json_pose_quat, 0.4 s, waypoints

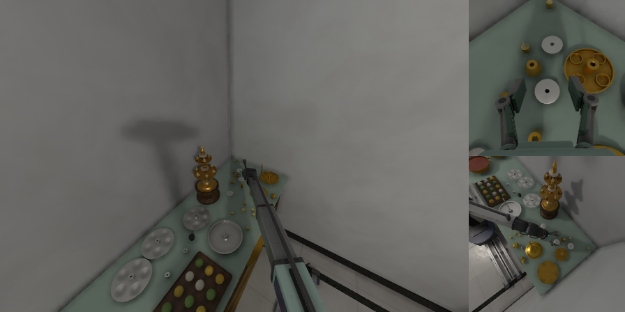R 903 675 80, 53 55 -64, 71 -70 0, 64. Base. Camera 31 217 909, 71 43 -56, 52 -85 0
{"arm": {"position": [0.903, 0.675, 0.080], "rotation": [0.164, -0.836, -0.351, -0.389], "gripper": 0.064}, "base": [0.000, 0.000, 0.000]}

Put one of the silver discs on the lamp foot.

{"arm": {"position": [0.906, 0.680, 0.020], "rotation": [0.165, -0.835, -0.352, -0.389]}}
